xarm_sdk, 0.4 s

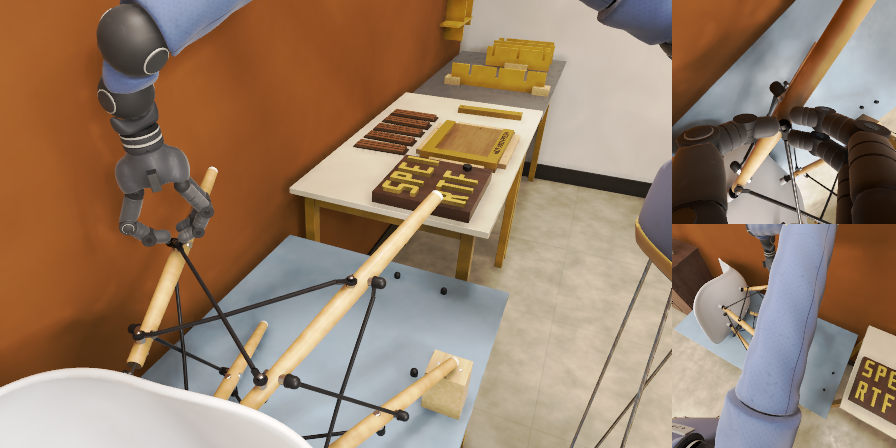R 917 -257 399, -9 -7 -99, -96 -27 11, 9, tips 0 -17 159, 15 15 160, -15 15 160. Base. Camera 686 528 889, -5 -86 -51, -100 6 0
arm.set_servo_cartesian([916.9, -257.0, 398.7, 173.7, -2.5, -73.7])
arm.set_gripper_position(51)
arm.move_thumb(0.0, -16.8, 158.6)
arm.move_index(15.2, 14.8, 159.9)
arm.move_middle(-15.2, 15.0, 160.1)
base.move(0.0, 0.0, 0.0)

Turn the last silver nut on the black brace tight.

arm.set_servo_cartesian([921.6, -252.5, 400.2, 174.2, -2.9, -28.1])
arm.set_gripper_position(10)
arm.move_thumb(0.0, -11.8, 158.6)
arm.move_index(15.2, 9.8, 159.9)
arm.move_middle(-15.2, 10.0, 160.1)
